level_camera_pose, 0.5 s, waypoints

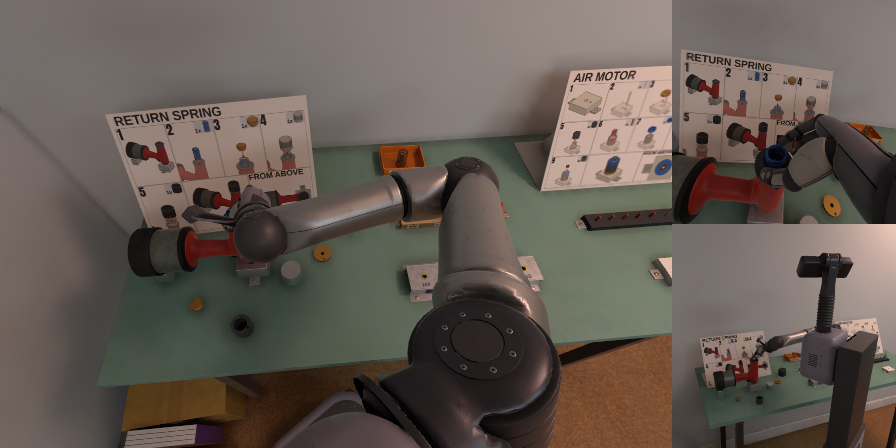R -190 505 355, -61 77 18, 27 -1 96, 25, tips 12 13 104, 12 65 105, 6 36 62, -8 34 55. Base. Head -37 57. Camera 716, 0 84 55, 100 0 0
R453626339439577518527499596025t500500500i500500500m500500500r500500500 B500500500 E500500

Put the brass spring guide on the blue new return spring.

R454615333439577518528500596031t500495500i500504500 E501500
